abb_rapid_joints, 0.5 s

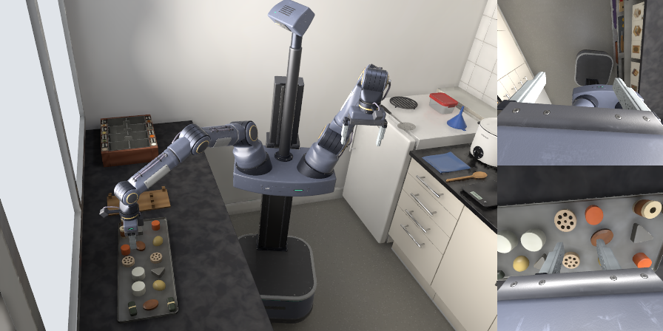R joints 25 60 -39 44 19 69 27, 526 -588 93, 0 0 -100, -96 -27 0, 52. L joints -19 15 3 61 -21 111 15, 427 208 517, 0 0 -100, 0 -100 0, 110. Torso joints 563. Base. Camera 1706 -185 1248, -83 1 -56, -2 100 5
T_ROB_R: MoveAbsJ [24.7,60.1,-38.6,43.6,19.4,68.6,27.3], vmax, fine, tool0;
T_ROB_R: g_MoveTo 52.1;
T_ROB_L: MoveAbsJ [-18.7,15.2,3.0,60.5,-20.8,110.7,15.3], vmax, fine, tool0;
T_ROB_L: g_MoveTo 110.0;
Set_torso [563.4];
Set_base [0.0,0.0,0.0];

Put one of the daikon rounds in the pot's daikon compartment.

T_ROB_R: MoveAbsJ [24.8,59.9,-38.5,43.8,19.4,68.5,27.1], vmax, fine, tool0;
T_ROB_L: MoveAbsJ [-18.8,14.9,3.1,60.8,-20.8,110.7,15.5], vmax, fine, tool0;
Set_base [121.1,39.4,0.0];
